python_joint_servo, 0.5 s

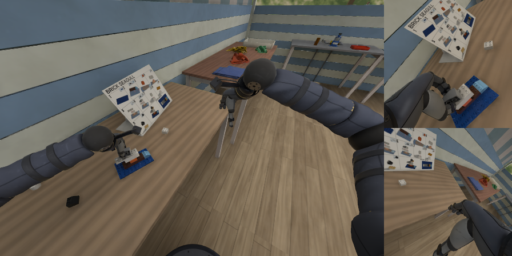R joints 86 50 -68 113 -117 90 -122, 548 -195 242, 0 0 -100, 100 0 0, 96, tips 15 -12 123, 21 106 124, 4 106 125, -13 107 122, -28 104 102. L joints 62 54 -67 120 39 -91 79, 526 246 90, 0 0 -100, -94 -35 0, 14, tips 16 -27 124, 22 -60 123, 6 -53 123, -10 -43 56, -22 -42 51. Torso joints 602. Base. Camera 133 -9 560, 74 -8 -67, -11 -99 0
right.servo_j([1.508, 0.870, -1.183, 1.980, -2.042, 1.579, -2.122])
right.gripper.move(0.096)
right.move_thumb(0.015, -0.012, 0.123)
right.move_index(0.021, 0.106, 0.124)
right.move_middle(0.004, 0.106, 0.125)
right.move_ring(-0.013, 0.107, 0.122)
right.move_little(-0.028, 0.104, 0.102)
left.servo_j([1.079, 0.950, -1.172, 2.087, 0.682, -1.587, 1.378])
left.gripper.move(0.014)
left.move_thumb(0.016, -0.027, 0.124)
left.move_index(0.022, -0.060, 0.123)
left.move_middle(0.006, -0.053, 0.123)
left.move_ring(-0.010, -0.043, 0.056)
left.move_little(-0.022, -0.042, 0.051)
torso.move(0.602)
base.move(0.000, 0.000, 0.000)

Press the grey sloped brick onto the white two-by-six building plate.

right.servo_j([1.505, 0.870, -1.184, 1.978, -2.044, 1.575, -2.124])
left.servo_j([1.176, 0.878, -1.147, 1.994, 0.775, -1.554, 1.201])
left.gripper.move(0.043)
left.move_thumb(0.015, -0.018, 0.125)
left.move_index(0.023, -0.075, 0.126)
left.move_middle(0.006, -0.076, 0.125)
left.move_ring(-0.010, -0.041, 0.063)
left.move_little(-0.021, -0.040, 0.057)
base.move(0.000, 0.000, 0.001)
